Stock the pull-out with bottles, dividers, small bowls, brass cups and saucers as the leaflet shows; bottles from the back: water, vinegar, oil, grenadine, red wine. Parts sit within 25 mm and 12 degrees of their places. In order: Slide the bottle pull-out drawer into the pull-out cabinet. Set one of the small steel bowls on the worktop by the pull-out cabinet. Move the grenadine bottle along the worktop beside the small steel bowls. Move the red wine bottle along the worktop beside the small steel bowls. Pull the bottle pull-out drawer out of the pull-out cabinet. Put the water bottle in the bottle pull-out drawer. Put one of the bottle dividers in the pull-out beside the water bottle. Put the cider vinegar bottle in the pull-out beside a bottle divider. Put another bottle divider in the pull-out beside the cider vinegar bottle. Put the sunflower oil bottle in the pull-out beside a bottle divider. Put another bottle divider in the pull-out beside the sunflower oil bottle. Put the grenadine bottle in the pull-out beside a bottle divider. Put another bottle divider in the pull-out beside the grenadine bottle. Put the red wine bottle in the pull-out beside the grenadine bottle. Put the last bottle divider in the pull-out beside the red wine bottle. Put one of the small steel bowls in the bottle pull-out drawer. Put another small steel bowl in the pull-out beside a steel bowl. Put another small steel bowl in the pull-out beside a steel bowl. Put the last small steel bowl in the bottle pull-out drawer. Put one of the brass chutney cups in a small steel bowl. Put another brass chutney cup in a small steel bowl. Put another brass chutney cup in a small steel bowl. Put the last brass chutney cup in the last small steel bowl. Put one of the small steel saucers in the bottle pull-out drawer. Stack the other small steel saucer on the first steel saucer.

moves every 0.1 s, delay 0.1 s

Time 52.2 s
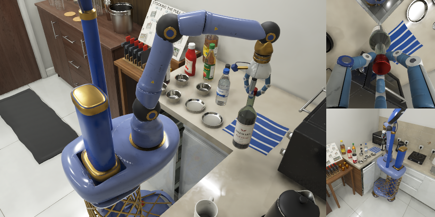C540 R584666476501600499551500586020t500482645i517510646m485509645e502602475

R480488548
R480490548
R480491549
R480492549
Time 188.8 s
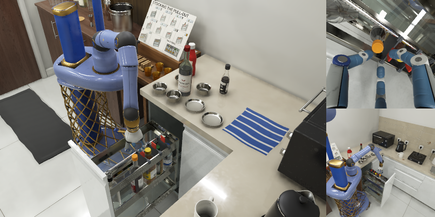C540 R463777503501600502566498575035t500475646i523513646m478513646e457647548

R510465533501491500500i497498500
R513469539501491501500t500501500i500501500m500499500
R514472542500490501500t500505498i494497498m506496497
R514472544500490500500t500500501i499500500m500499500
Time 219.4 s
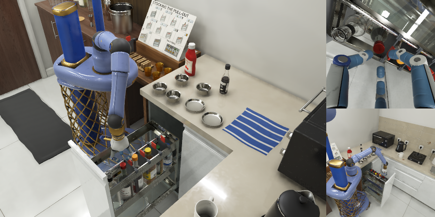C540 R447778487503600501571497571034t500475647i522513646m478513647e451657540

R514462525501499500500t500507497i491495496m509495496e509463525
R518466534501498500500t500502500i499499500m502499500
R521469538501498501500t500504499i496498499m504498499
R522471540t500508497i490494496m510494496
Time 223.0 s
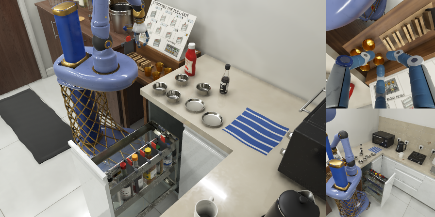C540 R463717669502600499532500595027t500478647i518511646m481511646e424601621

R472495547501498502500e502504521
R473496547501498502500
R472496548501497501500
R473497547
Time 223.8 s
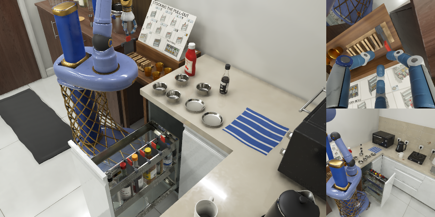C540 R442715706500600499527501596027t500478647i518511646m481511646e427606641

R497505506
hold
hold
hold
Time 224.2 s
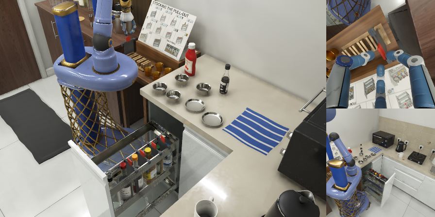C540 R441717708500600500526500596027t500478647i518511646m481511646e427607644

R501505500
R502512500t500503500i499499500m502499500
R502517500t500505500i497498500m504498500
R501518499t500505500
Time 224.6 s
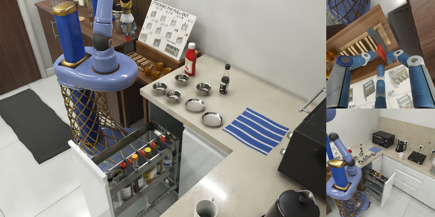C540 R441721709500600500526500596025t500480647i518511646m482511646e428608646

R501511499t500505500i497498500m504498500
Rt500505500i497498500m504498500
Rt500505500i497498500m504498500
Rt500505500i496498500m504497500
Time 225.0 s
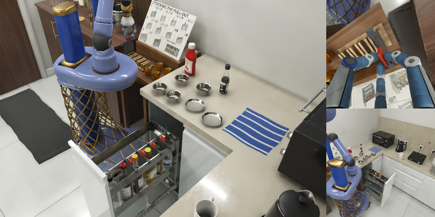C540 R442725708500600500526500596013t500487647i514508646m487508647e429609648

Rt500505500i496498500m504497500
Rt500505500i496498500m504497500
Rt500500499i501500500m505498500
Rm505498500
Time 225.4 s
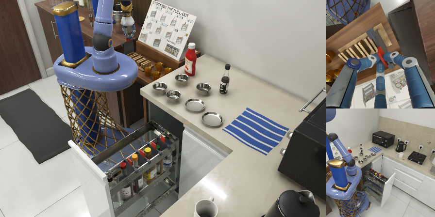C540 R442724708500600500526500596006t500491647i512507647m491505647e429609648

Rt500499499m505497499
R500496500t500507498i492495496m506497496
R500490500t500512496i485492493m511494492
R500480499t500514493i481490489m515492488
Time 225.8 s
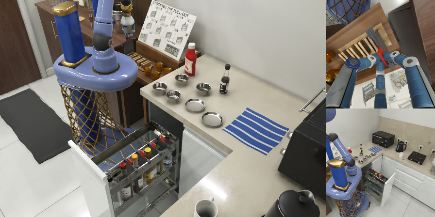C540 R442723708500600500526500596002t500493646i512507647m494503646e429609647

R502473497m515492489
R508471491500501500500t500512493i483489490
R515473483500503500500
R523479473500505500500
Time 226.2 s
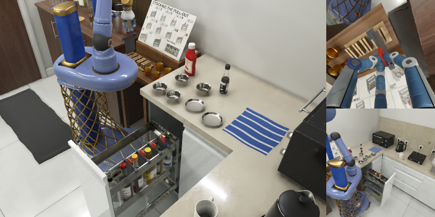C540 R445711704500600501528500596001t500494646i511507647m494503646e427605638

R529485466499506500500
R533489462499507500500
R535491460499507500500
R535491459499507499500
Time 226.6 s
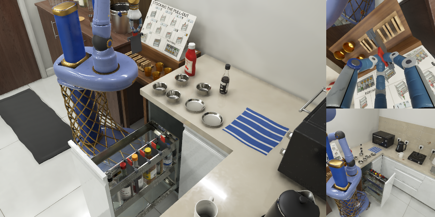C540 R459705688499600500538500593001t500494646i511507647m494503646e425602626

R536491459499507499500
R536492459500507500500
R536492459499507500500
R535491459499507499500
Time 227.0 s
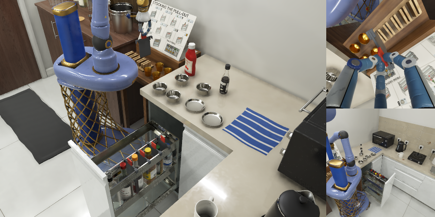C540 R474702669499600501548500588001t500494646i511507647m494503646e423600619

R535491459499507499500
R536491459499507499500
R537491459499507499500
R536492459499507500500
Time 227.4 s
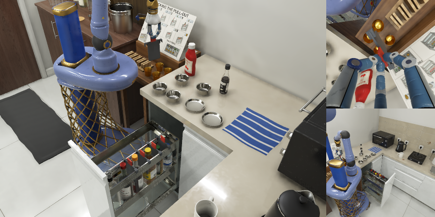C540 R487698653500600501556499583001t500494646i511507647m494503646e424600616

R536492459499507500500
R536492459499508499500
R536491459499508499500
R535492459499507499500e519504507
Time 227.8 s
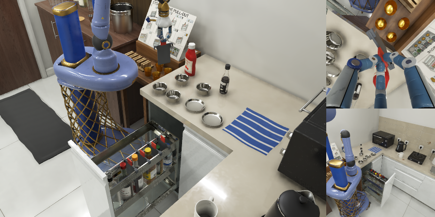C540 R502694635500600501565500576001t500494646i511507647m494503646e429601617

R535492459499507499500
R528493458499508499500
R520495455499509499500
R509497453500510499500
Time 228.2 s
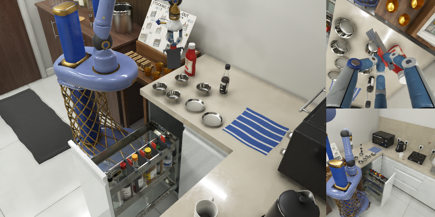C540 R515691616500600500574500568001t500494646i511507647m494503646e438603619

R499499451500511500500
R491501449499511500500
R487502448499512500500
R486501448499512500500
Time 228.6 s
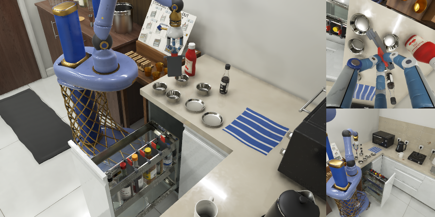C540 R514691594500600501584500555001t500494646i511507647m494503646e440603615

R486501448499512500500
R485502448499512500500
R485502447499512500500
R486502447499512500500
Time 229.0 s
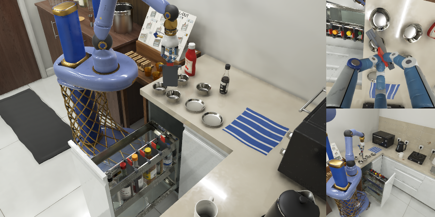C540 R506692568500600500593500536001t500494646i511507647m494503646e441604609

R486502448499513500500
R486502448500513500500e517507490
R485502448500512500500e520509488
R485502448499512500500
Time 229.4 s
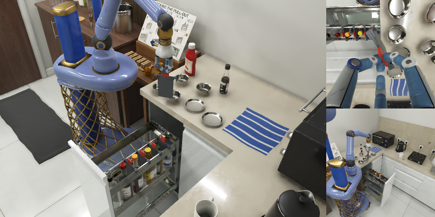C540 R499693546500600501598500518001t500494646i511507647m494503646e449607604

R485502447499512500500
R485503448499512500500
R484506450499511500500
R480511456499510500500
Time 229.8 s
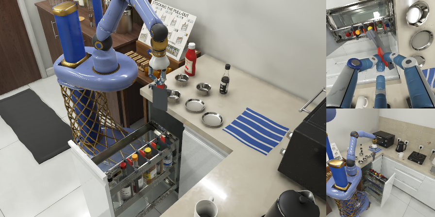C540 R493695525500600501600500501001t500494646i511507647m494503646e455611596

R477518461499508499500
R474526467499506499500e507512479
R470531472499505500500e506512481
R468534476499504500500e503511479
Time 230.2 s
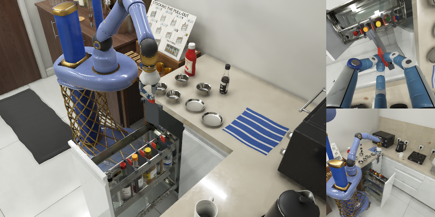C540 R482704509500600501600500490001t500494646i511507647m494503646e460617584

R467536477499503500500
R468536476499503500500
R468536476499504500500
R468536476499504500500
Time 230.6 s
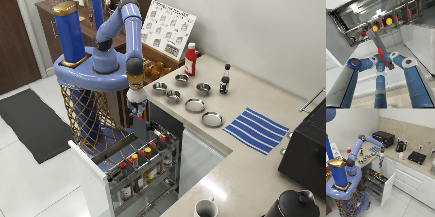C540 R468720499500600501599500485001t500494646i511507647m494503646e460623574

R468536476499503500500
R468536477499503500500
R468536477499504500500e494524470
R468536477500504500500e493527470
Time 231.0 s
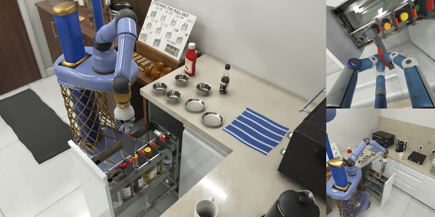C540 R453736488500600500598500479001t500494646i511507647m494503646e458632560

R469536477499503500500e489527471
R474536481499503500500e489526475
R480533486e491525479
R488527491499501500500
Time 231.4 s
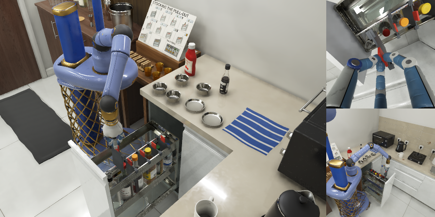C540 R441753480500600501597501474001t500494646i511507647m494503646e454644547

R494520495
R498510498
hold
hold
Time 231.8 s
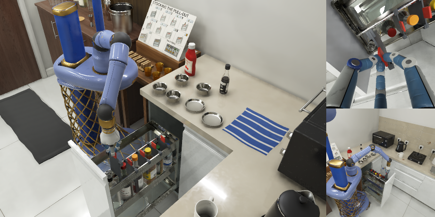C540 R438760477500600500597500474001t500494646i511507647m494503646e452651543

hold
R500506500501500500500
R499516500501500501500
R499530499501500502500
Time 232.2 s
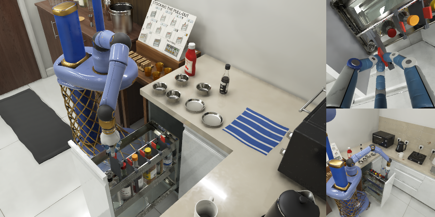C540 R438763478499600501597501474001t500494646i511507647m494503646e452653542

R499540499
R500546500
R500546501
R500541501e499532491
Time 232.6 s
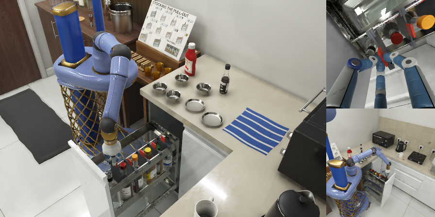C540 R438780477498600502597503474001t500494646i511507647m494503646e451663538

R500534500e500528494
R500526501
R500518501
R500509500
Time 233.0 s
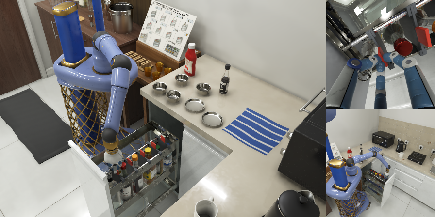C540 R438794477498600502597503474001t500494646i511506646m494503645e451677535

Ri483490490
hold
hold
R501503501501500500500t500506497i491495496m508496496
Rt500501500i499500500m501500500
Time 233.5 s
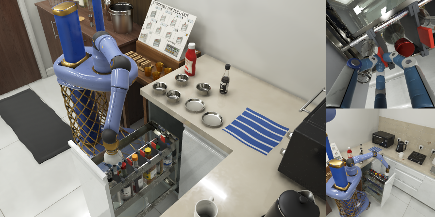C540 R438794477498600502597502474001t500493646i511506646m494503645e450677535

Rt500499500i501500500m499501500
Rt500499500i501501500
Rt500498499i501501499m499501499
Rt500497500i502501500m498501500
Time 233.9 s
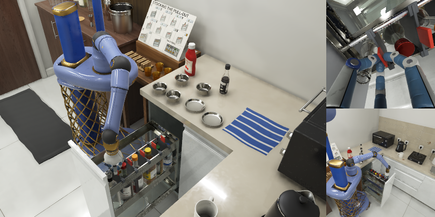C540 R438795477498600502597502474005t500491646i513507647m492504646e450677534

Rt500497500i503502500m497502500
Rt500498500i504502501
Ri504503501
Rm500501500
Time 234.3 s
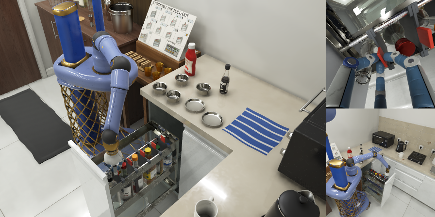C540 R438795477499600503597502474010t500488646i514507646m490505646e450677534

Ri504503501m501500500
Rt500501500
hold
hold
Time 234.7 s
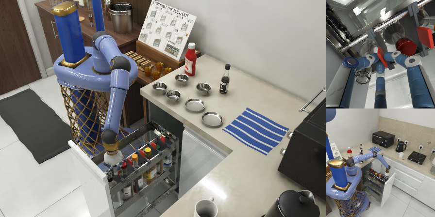C540 R438795477499600503597502474010t500489646i515508646m490505646e450677534

R500497500i504502502
R500491501
R503481503
R506473507500500500500t500496500i502501500m497502500
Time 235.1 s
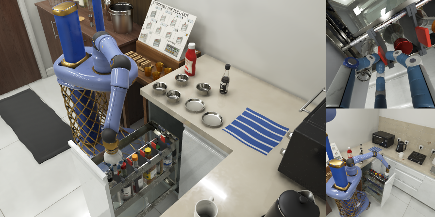C540 R438792478498600502597502474012t500489646i518510647m490505646e450676535

R511469515501500499500t500489500i505503499m491505500
R517468523502500498500t500488500m490506500
R524470530503500497500i502502500m492505501
R528472535504500496500i499500500e515467522
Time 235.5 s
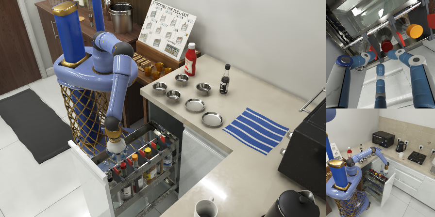C540 R446777487502600504597499474030t500477646i522513647m481511646e455657542

R530473538505500496500
R530473539505500497500
R530474538505500497500
R530474538504500496500
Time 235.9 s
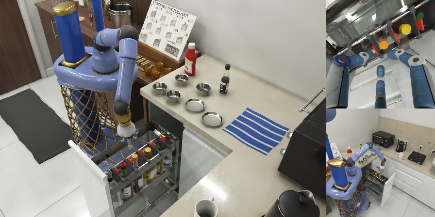C540 R457767502506599508597496474031t500476646i521512647m480512647e460647550

R531474538504500496500
R532474538505500496500
R532475537505500496500e504478526
R531475537505500496500e503479527
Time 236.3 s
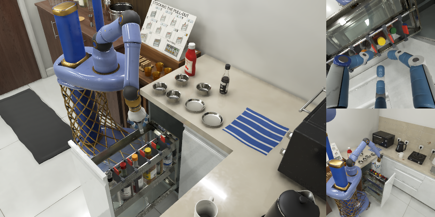C540 R473754520513598514596491474031t500476646i521512647m479512647e462631565

R531474537505500496500e500479527
R531474537505500496500e498480527
R531473537504500496500e496480527
R530473538504500496500e494481527
